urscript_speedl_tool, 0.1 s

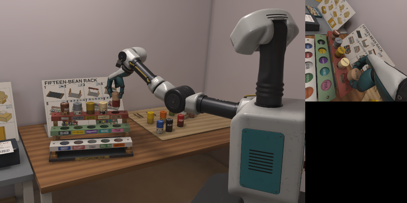R -159 367 1339, 0 100 0, -85 0 53, 32, tips 15 21 125, 24 68 126, 6 67 125, -10 43 56, -22 42 51. Base. Camera 612, 1 28 96, 100 -4 0

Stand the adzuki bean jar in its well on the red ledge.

speedl(in_tool([0.004, -0.001, -0.002, 0.00, 0.00, 0.00]), a=5)
rq_move(211)
set_thumb([0.000, 0.000, 0.000])
set_index([0.000, 0.000, 0.000])
set_middle([0.000, 0.000, 0.000])
set_ring([0.000, 0.000, 0.000])
set_little([0.000, 0.000, 0.000])
set_base([0.000, 0.000, 0.00])
